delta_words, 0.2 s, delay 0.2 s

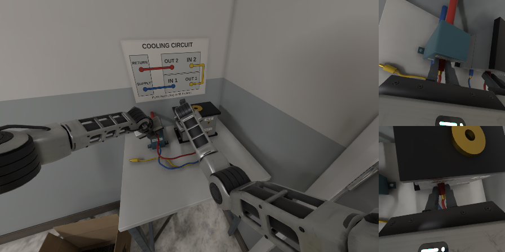R 14 422 569, 15 78 61, 86 -41 31, 16. L -164 420 516, 6 79 61, 91 -30 30, 16. Base. Head -15 36. Camera 540, 0 59 81, 100 0 0

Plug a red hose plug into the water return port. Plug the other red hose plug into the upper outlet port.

R right 2 up 1 near 5 tipaway 0 close 16 L right 2 near 5 tipaway 0 close 16 E499500
